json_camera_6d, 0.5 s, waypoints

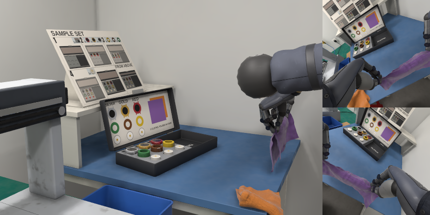R 444 27 1228, 1 100 5, -88 -1 47, 0, tips 15 39 125, 25 50 126, 6 51 127, -10 43 56, -22 42 51. L 355 64 1061, 14 95 26, 88 0 -47, 0, tips 17 -41 125, 25 -52 126, 8 -50 126, -10 -43 56, -22 -42 51. Base. Camera 432, 0 -98 -20
{"right": {"position": [0.444, 0.027, 1.228], "rotation": [-0.474, 0.047, -0.879, -0.881, -0.009, 0.474], "gripper": 0.000, "thumb": [0.015, 0.039, 0.125], "index": [0.025, 0.050, 0.126], "middle": [0.006, 0.051, 0.127], "ring": [-0.010, 0.043, 0.056], "little": [-0.022, 0.042, 0.051]}, "left": {"position": [0.355, 0.064, 1.061], "rotation": [0.452, -0.298, 0.841, 0.881, 0.004, -0.472], "gripper": 0.000, "thumb": [0.017, -0.041, 0.125], "index": [0.025, -0.052, 0.126], "middle": [0.008, -0.050, 0.126], "ring": [-0.010, -0.043, 0.056], "little": [-0.022, -0.042, 0.051]}, "base": [0.000, 0.000, 0.000]}

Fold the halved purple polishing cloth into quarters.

{"right": {"position": [0.471, 0.032, 1.209], "rotation": [-0.472, 0.062, -0.879, -0.880, 0.018, 0.474], "gripper": 0.000, "thumb": [0.017, 0.061, 0.117], "index": [0.021, 0.041, 0.123], "middle": [0.005, 0.039, 0.120], "ring": [-0.010, 0.043, 0.056], "little": [-0.021, 0.042, 0.051]}, "left": {"position": [0.382, 0.069, 1.042], "rotation": [0.449, -0.309, 0.838, 0.879, -0.015, -0.477], "gripper": 0.000, "thumb": [0.017, -0.061, 0.117], "index": [0.022, -0.043, 0.122], "middle": [0.005, -0.040, 0.121], "ring": [-0.011, -0.042, 0.056], "little": [-0.021, -0.041, 0.051]}, "base": [0.000, 0.000, 0.000]}
